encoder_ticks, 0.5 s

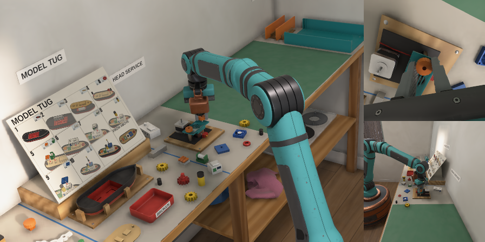R joints 4 22 81 0 77 -156, 868 -59 72, 0 1 -100, -48 -88 0, 24. Camera -713 708 1051, 80 -35 -49, -46 -88 -12
2097,2294,2970,2051,2927,277,24

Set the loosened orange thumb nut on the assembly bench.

2104,2301,2941,2052,2949,404,20
